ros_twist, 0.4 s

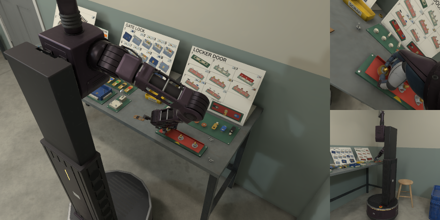R 291 -231 822, 0 0 -100, 100 1 0, 14, tips 14 21 91, 15 57 92, 5 38 53, -9 36 47, -18 35 43. Base. Camera -446 -742 1803, 59 43 -68, 59 -81 0

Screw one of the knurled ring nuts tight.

twist: {linear: {x: 0.004, y: 0.004, z: 0.006}, angular: {x: 0.01, y: 0.00, z: 1.51}}
gripper: {position: 0.020}
thumb: {thumb_x: -0.005, thumb_y: -0.018, thumb_z: 0.003}
index: {index_x: -0.001, index_y: 0.019, index_z: 0.001}
middle: {middle_x: 0.000, middle_y: 0.000, middle_z: 0.000}
ring: {ring_x: 0.003, ring_y: -0.003, ring_z: 0.004}
little: {little_x: 0.000, little_y: 0.000, little_z: 0.000}
cmd_vel: {linear: {x: 0.000, y: 0.000}, angular: {z: 0.000}}
